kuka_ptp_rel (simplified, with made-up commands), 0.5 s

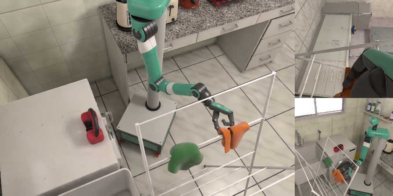R joints -68 11 119 -3 -58 -61, 363 600 1104, 77 39 -50, -36 92 15, 23, tips 21 28 153, 22 88 154, 9 54 93. Camera 1067 404 2288, -52 -20 -83, -37 93 0

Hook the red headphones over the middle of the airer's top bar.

PTP_REL {A1 -3.35, A2 -3.00, A3 5.22, A4 -3.58, A5 -2.42, A6 2.70}
GRIP(34.8)
SET_thumb({thumb_x -0.1, thumb_y -8.2, thumb_z 0.1})
SET_index({index_x -0.8, index_y 7.8, index_z -0.3})
